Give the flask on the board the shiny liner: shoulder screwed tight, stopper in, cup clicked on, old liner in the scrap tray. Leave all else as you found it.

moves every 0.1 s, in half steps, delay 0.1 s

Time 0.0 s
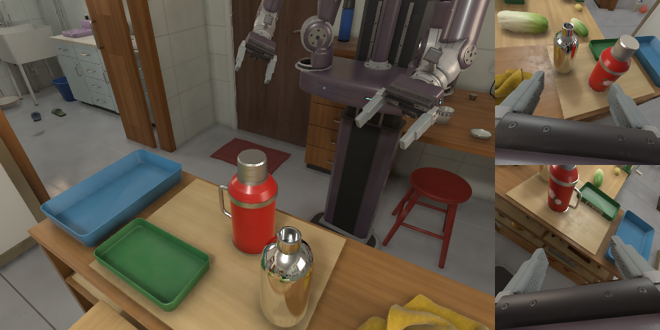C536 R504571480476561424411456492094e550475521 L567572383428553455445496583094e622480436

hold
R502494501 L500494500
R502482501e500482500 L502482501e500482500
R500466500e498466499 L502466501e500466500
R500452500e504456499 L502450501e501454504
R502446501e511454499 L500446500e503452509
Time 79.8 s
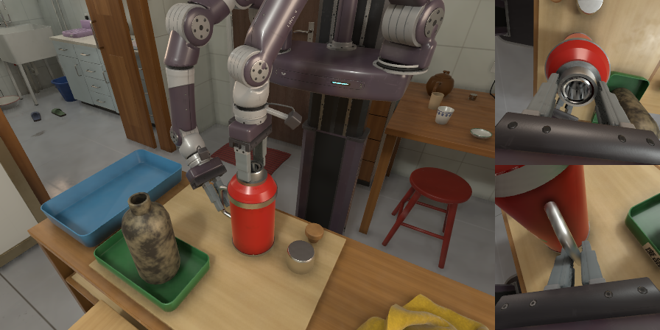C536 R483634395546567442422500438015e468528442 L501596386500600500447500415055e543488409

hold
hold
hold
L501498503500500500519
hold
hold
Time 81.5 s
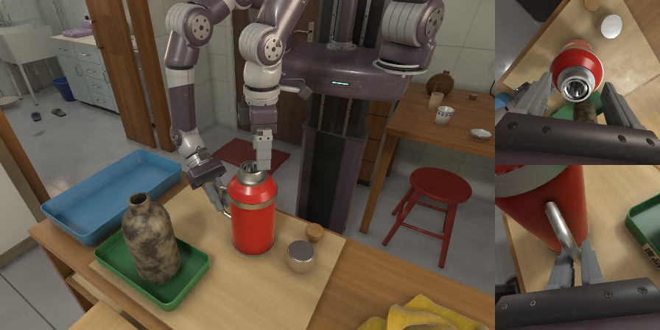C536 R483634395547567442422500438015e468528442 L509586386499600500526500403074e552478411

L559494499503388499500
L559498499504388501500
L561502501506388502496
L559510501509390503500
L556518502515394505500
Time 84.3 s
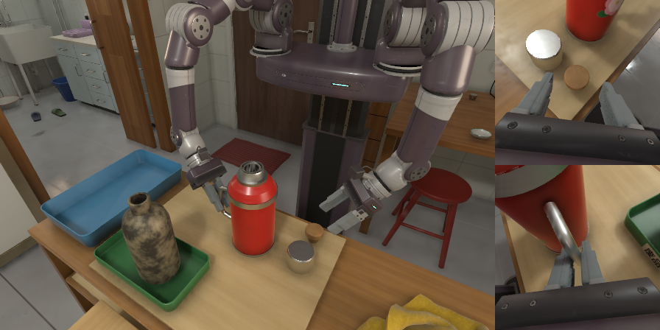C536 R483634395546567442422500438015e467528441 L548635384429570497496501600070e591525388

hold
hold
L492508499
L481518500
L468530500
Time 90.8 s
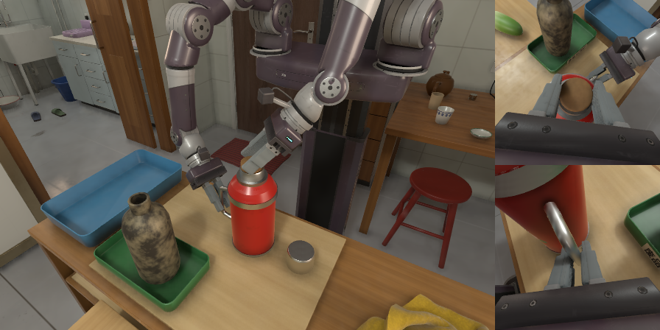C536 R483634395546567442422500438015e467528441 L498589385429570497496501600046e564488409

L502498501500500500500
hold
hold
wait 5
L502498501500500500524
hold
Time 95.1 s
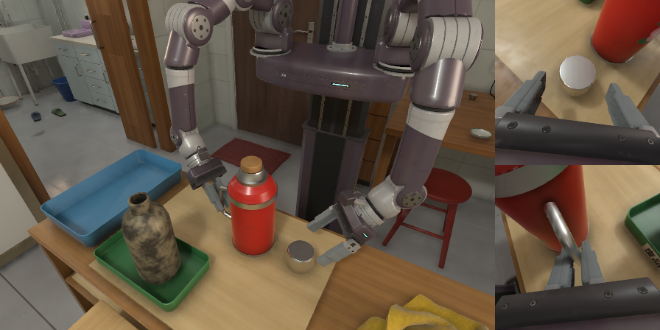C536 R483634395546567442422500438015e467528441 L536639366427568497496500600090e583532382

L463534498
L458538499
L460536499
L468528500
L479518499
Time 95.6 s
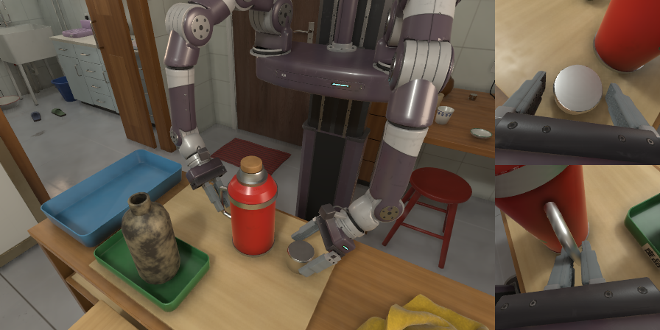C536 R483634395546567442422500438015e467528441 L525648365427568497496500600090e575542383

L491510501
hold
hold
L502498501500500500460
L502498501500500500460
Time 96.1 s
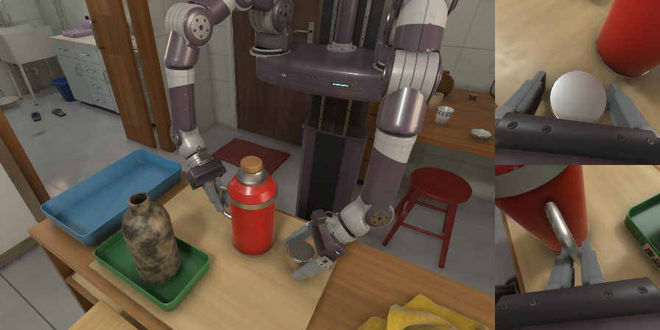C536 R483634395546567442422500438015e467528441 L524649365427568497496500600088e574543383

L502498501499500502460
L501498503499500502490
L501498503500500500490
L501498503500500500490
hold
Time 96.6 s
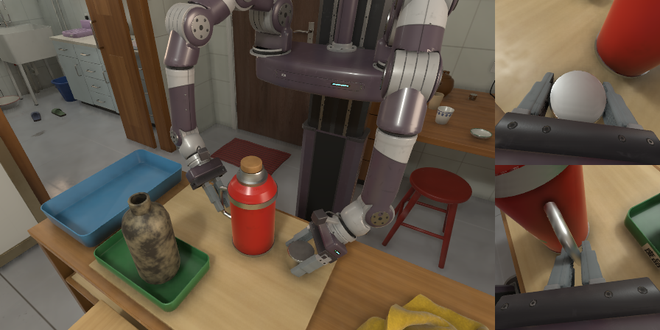C536 R483634395546567442422500438015e467528441 L524649365427568497496500600069e574543383

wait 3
L500484500
L500464500
L502438501
L501418503
L499404502
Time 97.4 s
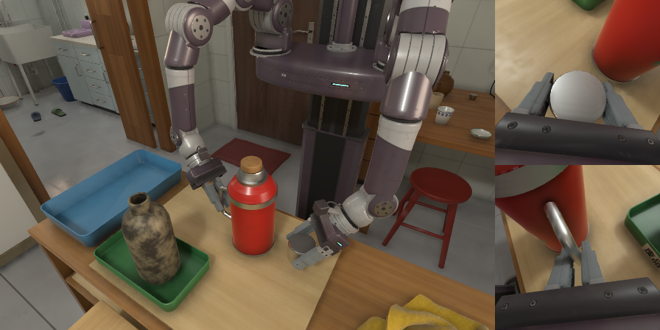C536 R483634395546567442422500438015e467528441 L524635365427568496496501600069e574532384

L499396502
L500392500
L500392500
L499392502
L499392502
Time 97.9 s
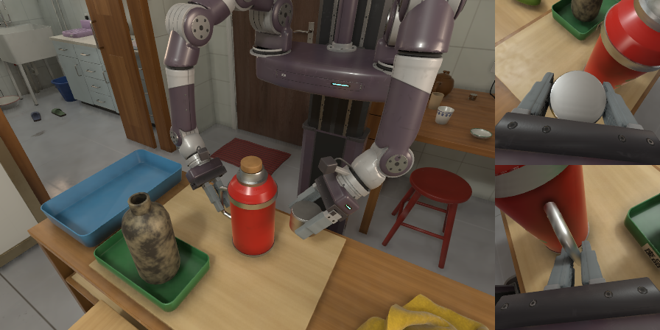C536 R483634395546567442422500438015e467528441 L524610365427568496496501600069e577506389

L500392506
L500394513
L499402534
L496416556
L494442574
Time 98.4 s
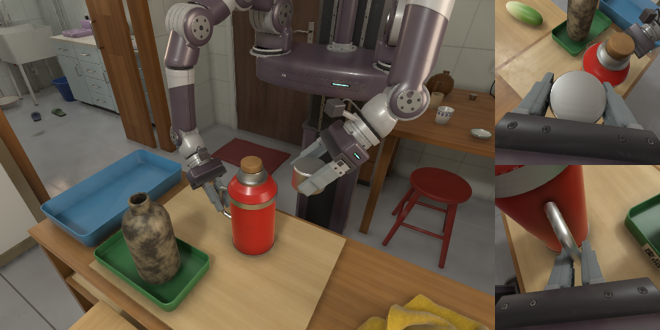C536 R483634395546567442422500438015e467528441 L524585372427568496496501600069e580483402

L495468578
L498488565
L500496544
L501498523
Le495496496
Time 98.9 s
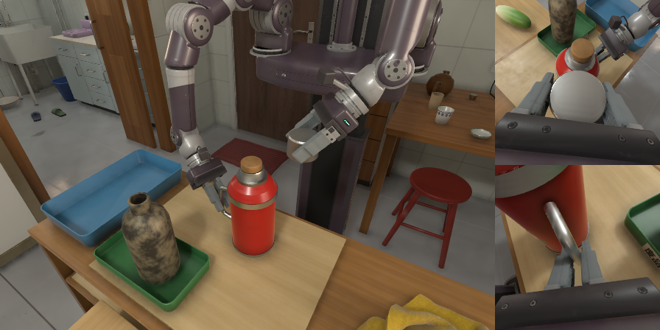C536 R483634395546567442422500438015e467528441 L523581386427568497496500600069e581479412

hold
hold
hold
hold
hold
hold
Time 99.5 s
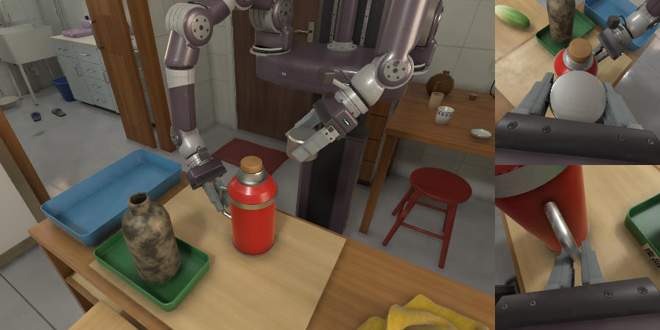C536 R483634395546567442422500438015e467528441 L523581386427568497496500600069e581478411

hold
L489498503
L472498501
L448498499
L427498497500500500500
L415498497
L412498498
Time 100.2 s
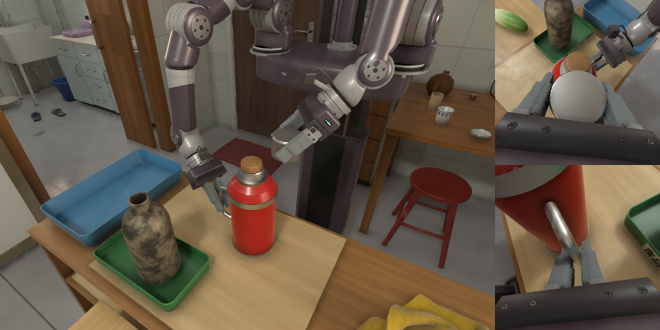C536 R483634395546567442422500438015e467528441 L508581385427568498497500600069e572480411

L429502499
L449508500
L475520500
L492530499
L502532501
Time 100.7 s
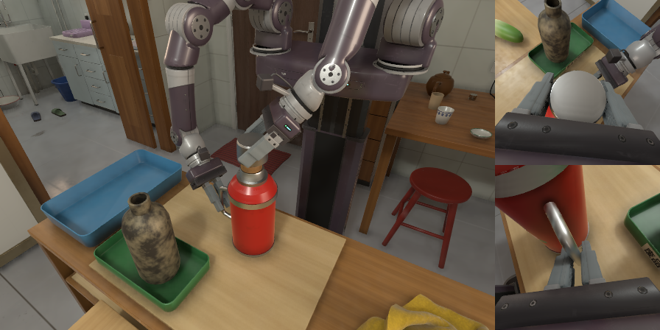C536 R483634395546567442422500438015e467528441 L495584385427568498497500600069e564486409

L504532501
L504528501
L504524501
L504520501
L503518503
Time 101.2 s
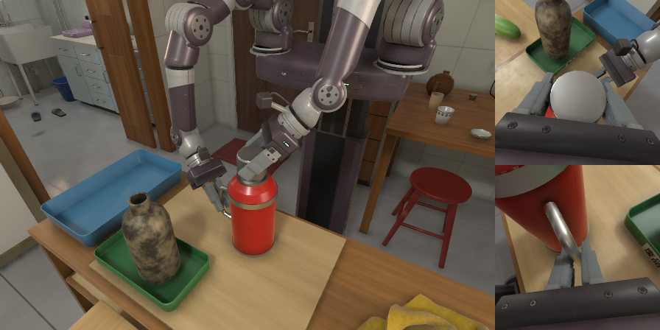C536 R483634395546567442422500438015e467528441 L496592385427568497496500600069e562492408

L501510503
hold
hold
L503510503
L503514503
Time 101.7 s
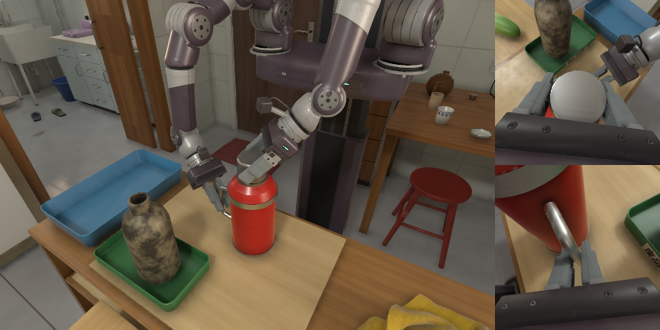C536 R483634395546567442422500438015e467528441 L496593385426568497496500600069e562493407

L503518503
L504520501
L504520501
hold
hold
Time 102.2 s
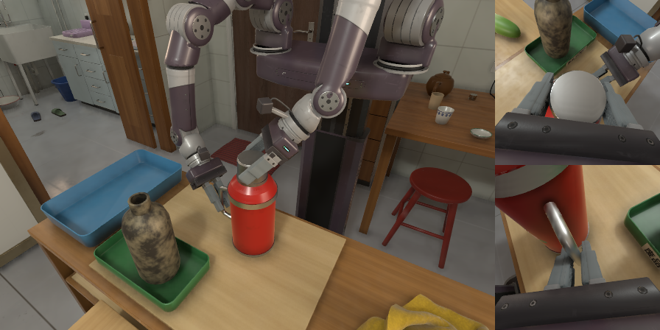C536 R483634395546567442422500438015e467528441 L496594385426567497496500600069e562493407

L504512501
L504504501
L504500501
L504494501
hold
hold
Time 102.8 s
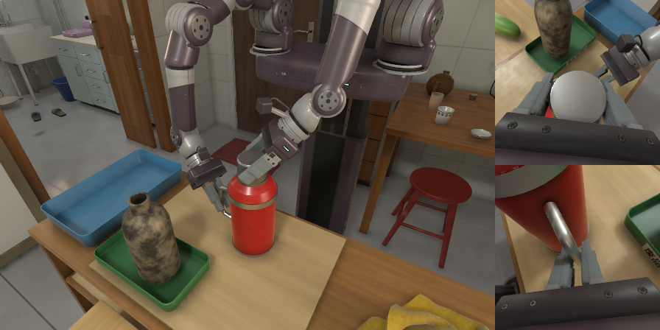C536 R483634395546567442422500438015e467528441 L496594385427568497496500600069e562493408

L503494503
hold
hold
L504496501
L504498501500500500525
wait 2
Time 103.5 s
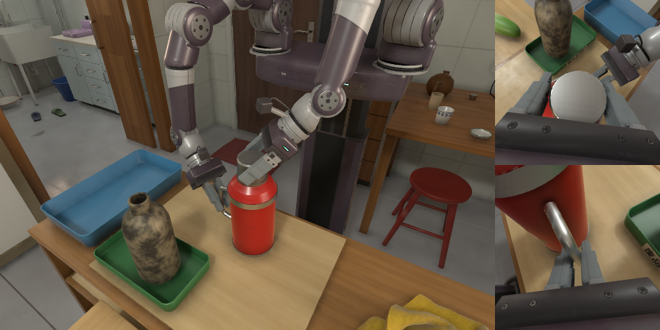C536 R483634395546567442422500438015e467528441 L496593385426568497496500600094e562493408

hold
R502498501500500500527
L512492502
R501496503 L522480503
R497490509 L539464504
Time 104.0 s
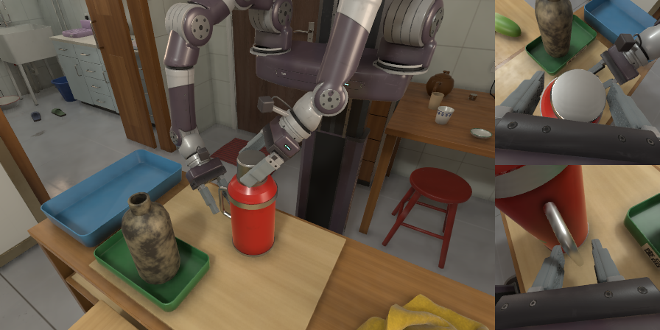C536 R483634395546567442422500438042e467528441 L498592385427568497496500600094e564491408

R490480518 L553452505
R480464529 L564442504
R472452541500500500540 L568438504
R465442549500500500540 L564440504
R459438554500500500540 L557448506
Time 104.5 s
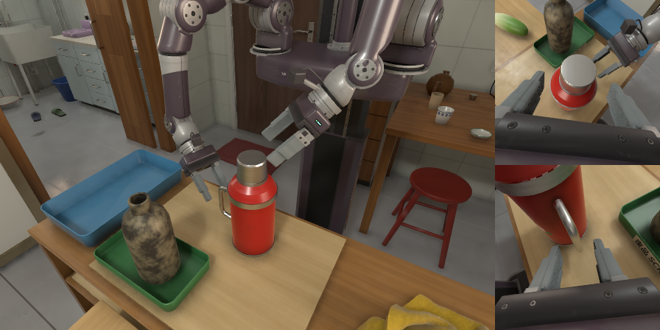C536 R477624403546567442421500438078e462518449 L513577385426568497496501600094e577477413

R462440551500500500516 L541462503
R468448544 L527476503
R477462532 L515488501
R485476520501498498500
R492488510
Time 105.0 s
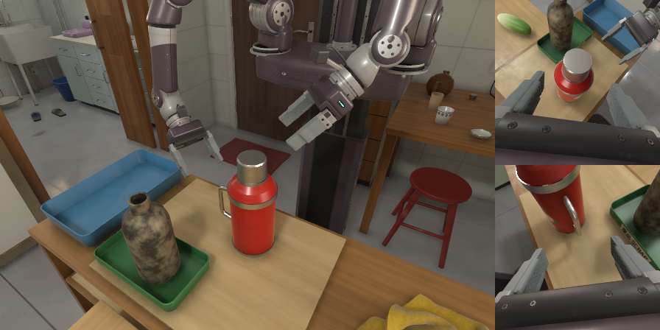C536 R468613414546567442422500438094e458508458 L519572386427568497496500600094e581472415

R499494504
hold
hold
R504498501
hold
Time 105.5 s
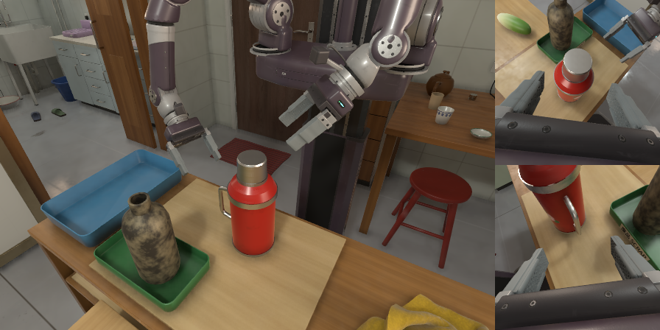C536 R468612414546567442422501438094e458507458 L519572386427568497496500600094e581472415

hold
hold
hold
hold
hold
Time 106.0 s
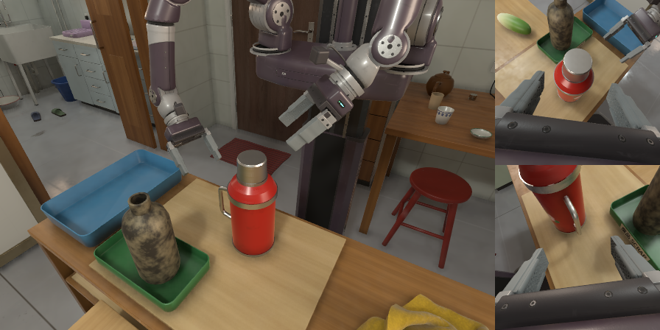C536 R468612414546567442422501438094e458507458 L519572386427568497496500600094e581472415

done
